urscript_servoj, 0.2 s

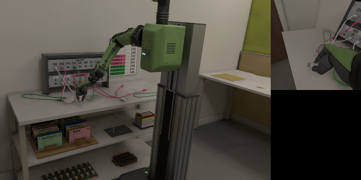R joints -51 79 113 -35 129, 346 -427 801, 22 30 -93, 69 -72 -7, 2, tips 15 35 124, 16 59 126, 7 45 63, -10 42 56. Torso joints 707. Base. Camera 796 1016 1352, -49 -82 -30, -86 50 7
servoj([-0.8920, 1.3807, 1.9786, -0.6082, 2.2597])
rq_move(250)
set_thumb([0.015, 0.035, 0.124])
set_index([0.016, 0.059, 0.126])
set_middle([0.007, 0.045, 0.063])
set_ring([-0.010, 0.042, 0.056])
set_torso([0.707])
set_base([0.000, 0.000, 0.0000])

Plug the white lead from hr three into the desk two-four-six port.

servoj([-0.9214, 1.4132, 2.0163, -0.6848, 2.2513])
rq_move(255)
set_thumb([0.020, 0.071, 0.106])
set_index([0.023, 0.024, 0.106])
set_base([0.000, 0.000, 0.0001])
